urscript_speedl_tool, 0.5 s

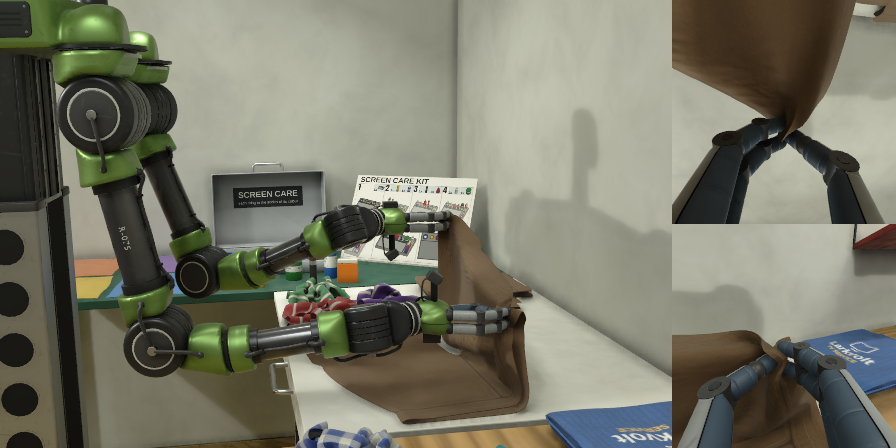R 274 376 1206, 99 0 -11, -11 0 -99, 0, tips 0 -14 143, 12 1 147, -12 1 145. L 225 261 1550, 99 1 14, -14 0 99, 0, tips 0 7 145, 12 -6 145, -12 -3 147. Base. Camera 1326, 0 17 99, 100 2 0

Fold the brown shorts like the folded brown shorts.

speedl(in_tool([0.000, 0.000, 0.001, 0.00, 0.00, 0.00]), a=5) # right
rq_move(255) # right
set_thumb([0.000, 0.000, 0.000]) # right
set_index([0.000, 0.000, 0.000]) # right
set_middle([0.000, 0.000, 0.000]) # right
speedl(in_tool([-0.001, 0.000, 0.000, 0.00, -0.01, 0.00]), a=5) # left
rq_move(254) # left
set_thumb([0.000, 0.000, 0.000]) # left
set_index([0.000, 0.000, 0.000]) # left
set_middle([0.000, 0.000, 0.000]) # left
set_base([0.000, 0.000, 0.000])
